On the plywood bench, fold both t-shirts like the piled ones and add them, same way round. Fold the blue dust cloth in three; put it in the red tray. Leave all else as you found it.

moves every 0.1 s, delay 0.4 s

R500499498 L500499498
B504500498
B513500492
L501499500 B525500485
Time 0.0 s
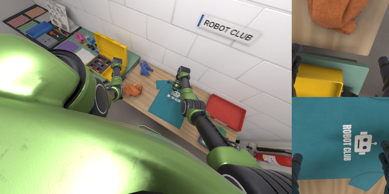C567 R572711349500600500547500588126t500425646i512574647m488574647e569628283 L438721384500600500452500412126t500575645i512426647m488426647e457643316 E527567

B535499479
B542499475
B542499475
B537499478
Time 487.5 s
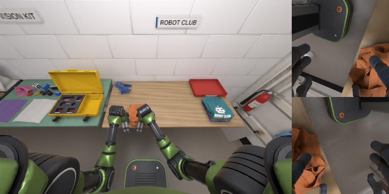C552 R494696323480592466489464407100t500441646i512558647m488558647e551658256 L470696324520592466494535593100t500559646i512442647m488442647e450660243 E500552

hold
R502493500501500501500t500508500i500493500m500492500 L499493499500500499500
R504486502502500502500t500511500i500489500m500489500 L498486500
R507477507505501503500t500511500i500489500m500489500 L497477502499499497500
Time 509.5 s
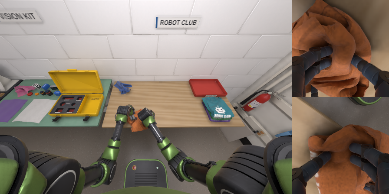C552 R510708339486599500424489436030t500476646i512523647m488523647e551659255 L481709354528596500487504599028t500524645i512479646m488477646e452660252 E500552

R507501518502486500500
R506501518502486500500
R505501519503486500500t500498500
R504501519503486500500
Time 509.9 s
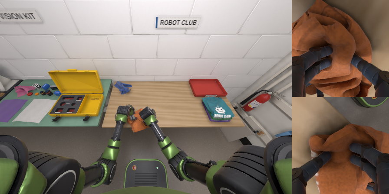C552 R512709343486599500432490427030t500476646i512524647m488523647e552658256 L481709354528596500487504599028t500524645i512479646m488478646e452660252 E500552

R503501519502486500500
R503500519502486500500
R502500519502486500500
R502501519502486500500
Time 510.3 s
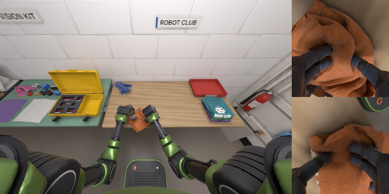C552 R515709350486599500446492416030t500476646i512523647m488523647e552658259 L481709354528596500487504599028t500524645i512479646m488478646e452660252 E500552

R501500519503486500500
R499500519503486501500
R498500519503487501500
R497500519502487500500t500499500i500499500
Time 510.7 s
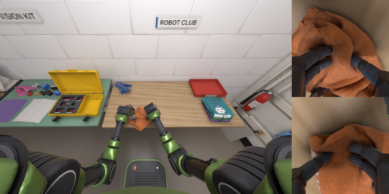C552 R515709356486599499460494409030t500476645i512523647m488523647e551657262 L481709354528596500487504599028t500524645i512479646m488478646e452660252 E500552

R496500519502487500500
R495500518502487500500
R495499515502490500500
R496500510502492500500
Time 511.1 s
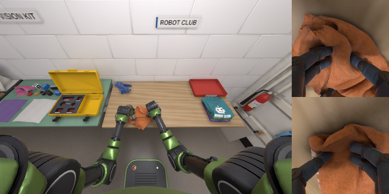C552 R515709362486599500473496404031t500476645i512523647m488523647e551656265 L481709354528596500487504599028t500524645i512479646m488478646e452660252 E500552

R498499505
R499500502
hold
Ri500498500
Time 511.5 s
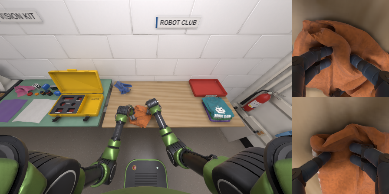C552 R514709368486599499488498401031t500475645i512523647m488523647e549655270 L481709354528596500487504599028t500524645i512479646m488478646e452660252 E500552

hold
Rt500500501
hold
hold
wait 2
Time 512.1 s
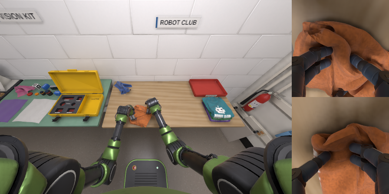C552 R513709369486599500491499400030t500476646i512523647m488523647e549655271 L481709354528596500487504599028t500524645i512479646m488478646e452660252 E500552

Ri500499500
hold
Rt500500499
hold
R500495499t500494499i500505499m500505500 L500495499
R500487499t500493500i500506500 L500488499
R501477498t500493500i500506500 L498477499
R502467497t500498500 L496467499
R505462492t500501500i500501500 L492462499500500501500
R507461486500502501500 L487462498
R510466477500504501500 L482466496499499502500t500505500i500494500m500495500
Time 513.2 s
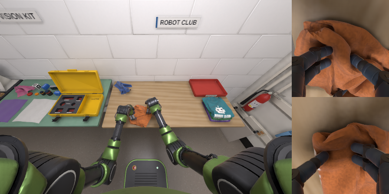C552 R513707369486599500491499400039t500471645i512527646m488527647e549655271 L481707354528596500487504599028t500524645i512479646m488478646e452660252 E500552

R511471471499505501500 L478472495499499503500i500493500m500494500
R513477465499506501500 L475477494499499503500
R513481463498507501500 L474482493500499503500t500502500
R514486460498507502500 L473485493500498503500
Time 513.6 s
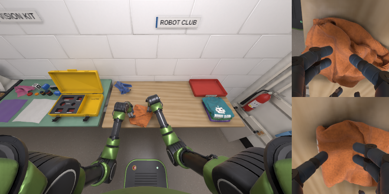C552 R515694366485599501489499401041t500471645i512529647m488528647e551656268 L477694354527596500487504599030t500525645i512478646m488477646e452659253 E500552

R514490460498508502500 L473489493500498503500
R513494463498507501500 L475493493499499503500
R511496470499506501500 L480495494
R507498480 L487498496499499502500
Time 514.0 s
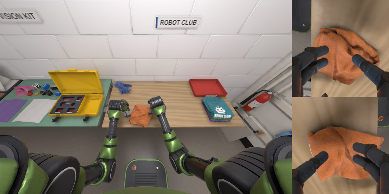C552 R519687356484599501483498402040t500471645i512529647m488528647e553657262 L469687352524597500485504599039t500529645i512472646m488472646e451659253 E500552

R504499489499502500500 L493499498
hold
hold
hold
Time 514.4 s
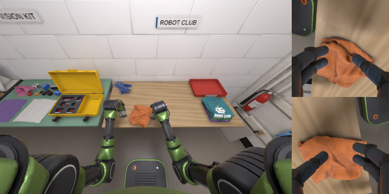C552 R522685345483598501475497403040t500471645i512529647m488528647e556659252 L461685351522598500484504599040t500529645i512472646m488472646e450660252 E500552

hold
R494500500500500501500t500504500i500495500m500495500 L506500500501502500500t500495500i500504500m500504500
R488501501500501501500t500510500i500489500 L513501502501504500500i500510500m500510500
R479504503500502502500t500506500i500494500m500495500 L522503504502506499500t500495500i500504500
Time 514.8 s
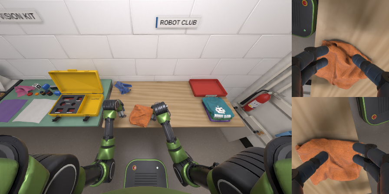C552 R523685343483598500474496404040t500471645i512529647m488528647e557660250 L460685351521598500483504598040t500529645i512472646m488472646e450660252 E500552

R473506504500502502500t500504500i500495500m500495500 L528506505502507499500t500495500i500504500m500504500
R469508505499503503500t500503500i500497500m500495500 L531509506502508499500t500495500i500503500m500503500
R468511504499503503500t500502500i500498500m500498500 L531511506502509499500t500499500i500501500m500501500
R470515504499503502500t500508498i500494498m500495498 L530514506502509499500t500494498i500506499m500506499
R473518503500503502500t500502499i500498499m500497499 L527518505503509499500t500498500i500501500m500501500
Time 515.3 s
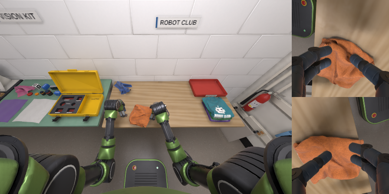C552 R520686343482598500473495404027t500478645i512521647m488524647e556659251 L463686351521598500486503599028t500524645i512479646m488479646e450660253 E500552

R479523502499504502500t500507497i500494498m500493498 L521523504503508499500t500492498i500505499m500505499
R486528501499505502500t500497501i500502501m500500501 L515527502502507499500t500500501i500501500m500501500
R492531500499505501500t500497502 L508530500502506499500t500502501i500499501m500498501
R496532500 L504531499
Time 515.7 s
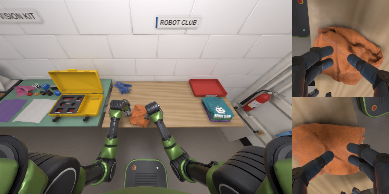C552 R509689345479598500470494405020t500481645i512518646m488519646e553659255 L474689353522598500496501600021t500520645i512481646m488482646e451659254 E500552

R499528499500503500500 L501527499501503500500
R501521499m500501500 L500521499
R501513499
L500505499
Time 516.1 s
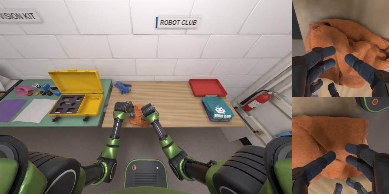C552 R503699346477597500465492407018t500482645i512517646m488517646e552658256 L479699355522597500505499600017t500518645i512483646m488484646e452660253 E500552

hold
hold
hold
hold
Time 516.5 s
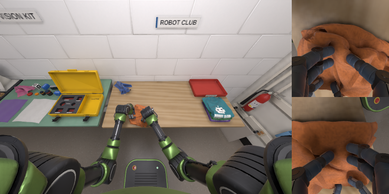C552 R503706346477597500463492407020t500481646i512518646m488518646e552659255 L480705355522597500507498600019t500519645i512482647m488482647e452660252 E500552

L501500499
R500500499 L501501499
hold
L501502499
hold
R500500499 L501502499
hold
